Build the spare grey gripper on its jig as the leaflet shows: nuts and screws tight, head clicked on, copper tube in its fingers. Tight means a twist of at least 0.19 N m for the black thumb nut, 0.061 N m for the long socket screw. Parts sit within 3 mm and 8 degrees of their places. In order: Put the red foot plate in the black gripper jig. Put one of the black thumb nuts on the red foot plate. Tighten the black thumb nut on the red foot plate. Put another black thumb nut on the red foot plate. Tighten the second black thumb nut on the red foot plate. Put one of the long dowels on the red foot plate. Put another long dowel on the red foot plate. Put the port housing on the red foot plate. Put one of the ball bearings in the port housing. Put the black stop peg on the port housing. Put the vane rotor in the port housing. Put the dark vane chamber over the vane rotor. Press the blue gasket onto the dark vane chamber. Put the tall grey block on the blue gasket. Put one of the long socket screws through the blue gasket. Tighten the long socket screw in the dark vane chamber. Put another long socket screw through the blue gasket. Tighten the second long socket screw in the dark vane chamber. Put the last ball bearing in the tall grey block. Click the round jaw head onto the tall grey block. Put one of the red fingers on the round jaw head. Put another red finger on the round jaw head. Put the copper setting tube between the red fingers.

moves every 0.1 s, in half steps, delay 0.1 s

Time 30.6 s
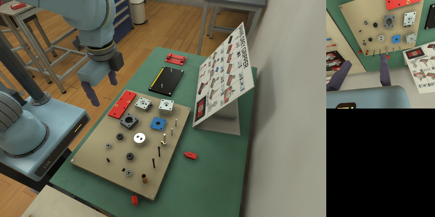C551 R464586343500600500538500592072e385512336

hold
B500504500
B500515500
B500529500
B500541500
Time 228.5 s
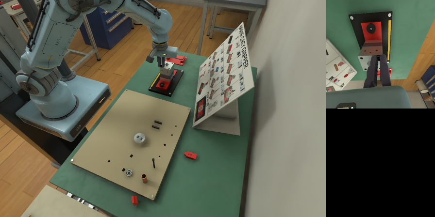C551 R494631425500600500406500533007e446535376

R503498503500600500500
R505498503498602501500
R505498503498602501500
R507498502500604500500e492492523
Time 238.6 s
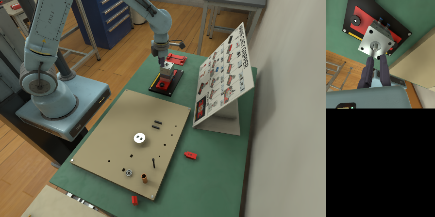C551 R496631424499600501538501408013e433529408

hold
R501500496
R503500495500476500500
R504500499500436500500
R505500503500408500500
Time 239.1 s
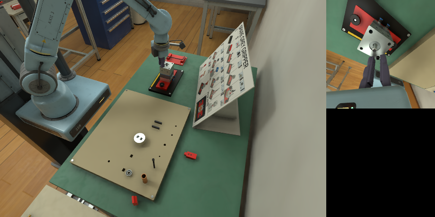C551 R496631424499600501545501411013e434529407

R504502505500398500500
R501502504500398500500
R501500504500396500500
R502500506500400500500
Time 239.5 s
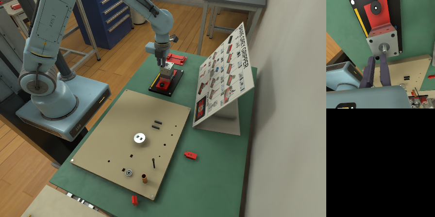C551 R497631425499600501594501466013e436529402

R500502506500398500500
R497502505500398500500e512506469
R497500505500398500500
R497500505500400500500
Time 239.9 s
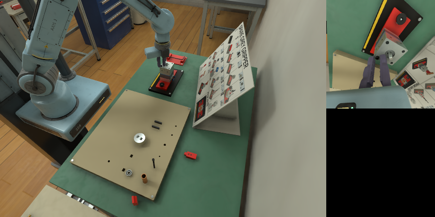C551 R497631426499600501591501542013e439530396

R495500506500398500500
R494500502500398500500
R494500502500400500500
R494502500500398500500
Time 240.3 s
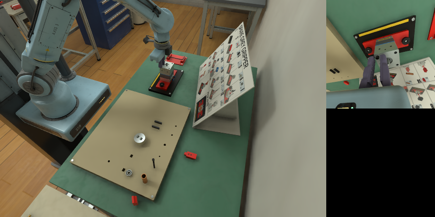C551 R496631427499600501536500593013e441531390

R494502500500398500500e511506467
R496500499499398498500
R497500497500400500500
R495500497500398500500
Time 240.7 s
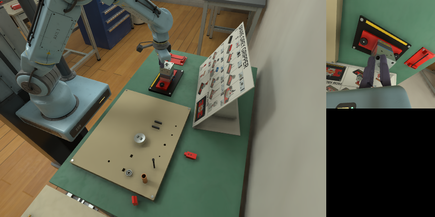C551 R495631427499600500459500591013e443533384

R496500495502400499500
R496500495500398500500
R498502494500398500500
R499502496500400500500e515516466
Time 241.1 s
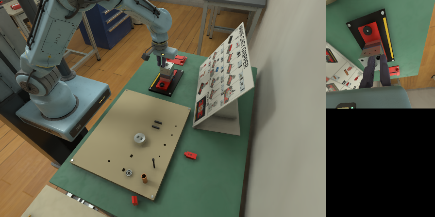C551 R494630425500600500406500535013e445535378

R500500494500398500500
R500500494502396499500
R503500495502396499500
R503502497500398500500
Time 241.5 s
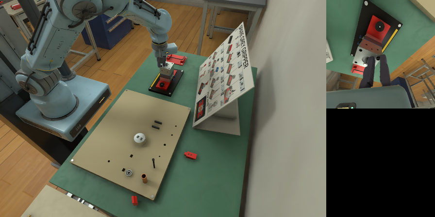C551 R494631424500600500409500459013e448538371

R506502500500400500500
R504500501501420502500
R502500499501464502500
hold
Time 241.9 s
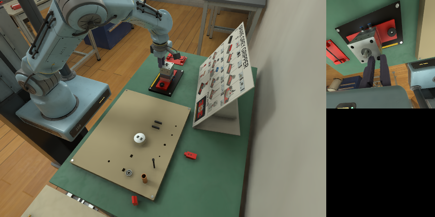C551 R495631424500600501457501410013e451542366

hold
R500500500500500500487
hold
hold
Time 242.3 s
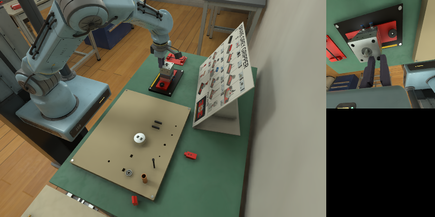C551 R495631424499600501461500408010e451542366

hold
R500500500500508500500
R499500502500544500500e497496505
R499500502500582500500
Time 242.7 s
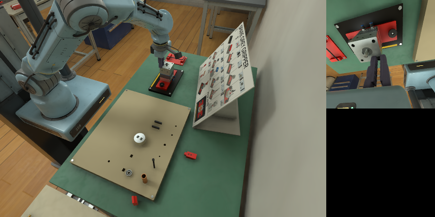C551 R495631424499600501459500409007e451542366

R499500502500600500500
R499500502498602499500
R499498504498602499500
R501498504500602500500
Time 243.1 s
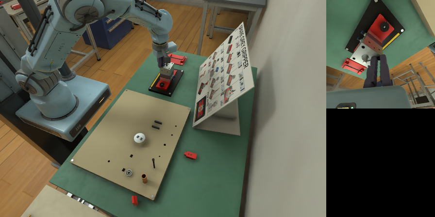C551 R494631425500600501410500457007e449538371

R501498504500602500500e490488524
R501498504498602501500
R503498503498602501500
R503498503499602498500
